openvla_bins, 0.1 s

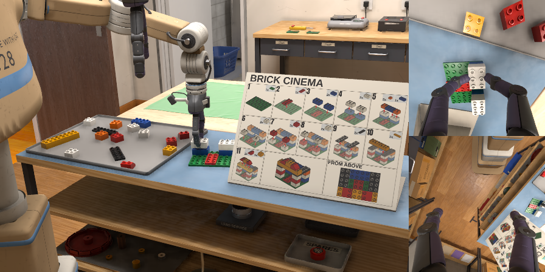R -109 -134 885, 5 93 35, -6 -35 93, 126, tips 0 -74 146, 0 74 147. L -15 11 1499, 5 93 37, 17 -38 91, 24, tips 0 21 145, 0 -20 146. Base. Camera 594, -5 -93 -36

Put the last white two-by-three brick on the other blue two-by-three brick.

128 128 128 128 128 128 255 128 128 128 128 128 128 129 128 128 128 128 128 19 128 128 128 128 128 128 128 128 128
